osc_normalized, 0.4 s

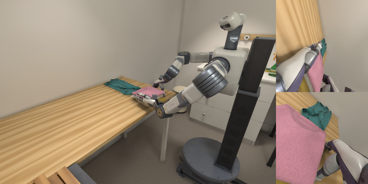R 436 202 802, 0 0 -100, 98 -19 0, 96, tips 15 -12 123, 21 105 124, 4 106 125, -12 106 122, -28 104 102. L 404 379 889, 47 -83 30, -85 -33 42, 30, tips 55 -104 74, 27 -144 97, 4 -153 102, -18 -145 98, -40 -123 85. Base. Camera -100 1161 1315, 55 -72 -42, -79 -61 1

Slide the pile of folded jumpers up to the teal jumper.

[0.000, 0.000, 0.000, 0.000, 0.000, 0.000, -1.00, 0.000, 0.000, 0.000, 0.000, 0.000, 0.000, 0.000, 0.000, 0.000, 0.000, 0.000, 0.000, 0.000, 0.000, 0.000, -0.004, -0.031, 0.000, 0.000, 0.000, 0.000, 0.38, 0.000, 0.000, 0.000, 0.000, 0.000, 0.000, 0.000, 0.000, 0.000, 0.000, 0.000, 0.000, -0.001, 0.000, 0.006, 0.000, 0.000, 0.000]
